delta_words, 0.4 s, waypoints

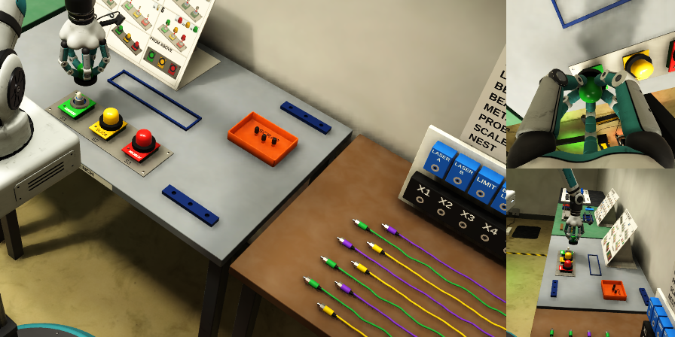R -276 1096 1339, 0 100 0, -32 0 -95, 31, tips 0 -23 146, 22 -7 146, 14 19 146, -14 20 146, -23 -8 146. Base. Camera 1214, 10 72 69, 99 -13 0

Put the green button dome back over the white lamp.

R left 14 down 19 near 21 ccw 1 close 15t500512494i483506491m490487492r510486491l517506491 B500500500
